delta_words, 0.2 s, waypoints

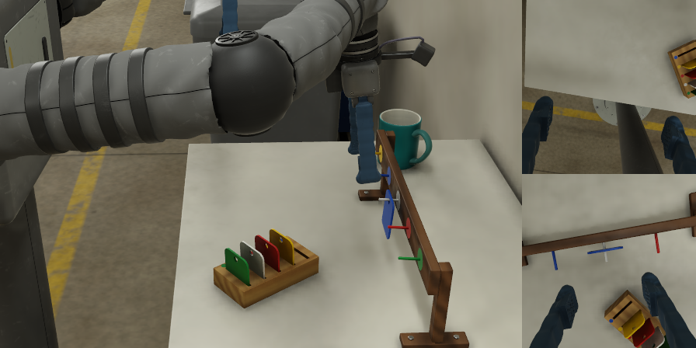R 151 533 1033, 13 99 1, 3 0 -100, 76. L -49 422 1213, 0 100 0, 5 0 -100, 124. Camera 1566, 0 48 88, 100 0 0

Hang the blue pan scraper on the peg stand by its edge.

R left 1 up 3 tipaway 0
